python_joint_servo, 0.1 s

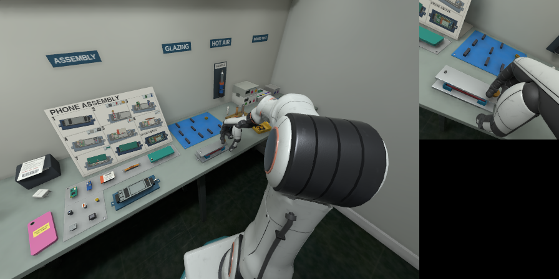R joints 32 2 113 26 64 -83, 542 -122 58, -6 21 -97, 96 27 0, 26, tips 21 33 177, 22 98 178, 9 62 105, -14 57 94, -31 55 84. Torso joints 329. Camera 21 131 581, 73 -22 -65, -29 -96 0
arm.servo_j([0.554, 0.041, 1.970, 0.459, 1.114, -1.453])
arm.gripper.move(0.026)
arm.move_thumb(0.021, 0.033, 0.177)
arm.move_index(0.022, 0.098, 0.178)
arm.move_middle(0.009, 0.062, 0.105)
arm.move_ring(-0.014, 0.057, 0.094)
arm.move_little(-0.031, 0.055, 0.084)
torso.move(0.329)

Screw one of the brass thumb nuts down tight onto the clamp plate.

arm.servo_j([0.540, 0.047, 1.961, 0.462, 1.101, -1.438])
arm.gripper.move(0.032)
arm.move_index(0.020, 0.110, 0.179)
arm.move_little(-0.030, 0.055, 0.084)
